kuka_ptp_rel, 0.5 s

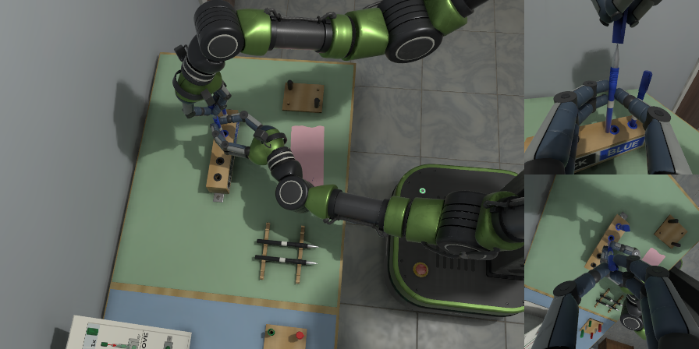R joints -17 44 69 11 -78 157, 725 -12 220, -2 -8 -100, -77 -64 6, 1, tips 0 -11 145, 12 11 147, -12 4 145. L joints -12 16 59 103 -50 -20, 723 -16 124, 94 -34 1, -34 -94 1, 4, tips 0 11 145, 12 -10 146, -12 -10 146. Torso joints 655. Base. Camera 481 443 1145, 12 -32 -94, -99 -12 -9

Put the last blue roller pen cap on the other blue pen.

R: PTP_REL {A1 -0.02, A2 -0.77, A3 -1.65, A4 0.11, A5 2.37, A6 -0.47}
R: GRIP(0.0)
R: SET_index({index_x 0.0, index_y 2.2, index_z 0.0})
L: GRIP(0.0)
